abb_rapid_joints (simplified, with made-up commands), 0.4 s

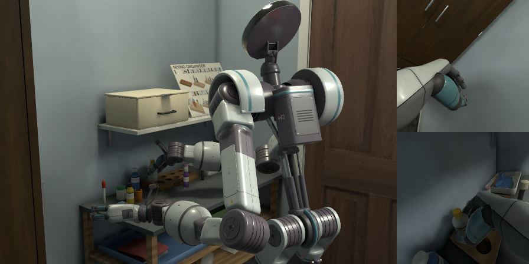R joints 63 6 -68 87 -11 -80 132, 785 199 86, 54 48 -70, 68 -74 2, 41, tips 23 27 153, 30 88 154, 6 88 154. L joints -27 15 22 126 -62 -52 172, 332 614 98, 91 38 -18, 37 -93 -9, 22, tips 21 -37 154, 30 -80 155, 6 -79 155. Torso joints 511. Base. Camera -1296 1068 718, 86 -47 -19, -48 -88 0
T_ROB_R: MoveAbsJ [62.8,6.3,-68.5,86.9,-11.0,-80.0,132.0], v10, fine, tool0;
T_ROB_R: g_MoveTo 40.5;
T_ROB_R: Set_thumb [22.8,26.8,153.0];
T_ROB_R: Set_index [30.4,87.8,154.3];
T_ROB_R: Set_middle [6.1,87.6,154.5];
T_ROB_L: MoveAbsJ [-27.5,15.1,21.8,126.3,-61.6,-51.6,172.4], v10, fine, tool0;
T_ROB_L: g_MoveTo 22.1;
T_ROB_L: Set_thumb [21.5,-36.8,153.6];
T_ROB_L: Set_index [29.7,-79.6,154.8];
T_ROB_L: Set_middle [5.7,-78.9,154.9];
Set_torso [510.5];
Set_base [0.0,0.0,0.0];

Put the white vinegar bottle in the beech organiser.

T_ROB_R: g_MoveTo 44.1;
T_ROB_R: Set_thumb [22.6,24.6,152.3];
T_ROB_R: Set_index [30.6,89.7,154.4];
T_ROB_R: Set_middle [6.0,89.4,155.0];
T_ROB_L: g_MoveTo 22.2;
T_ROB_L: Set_thumb [21.5,-36.7,153.7];
T_ROB_L: Set_index [29.7,-79.4,154.9];
T_ROB_L: Set_middle [5.7,-78.1,154.6];
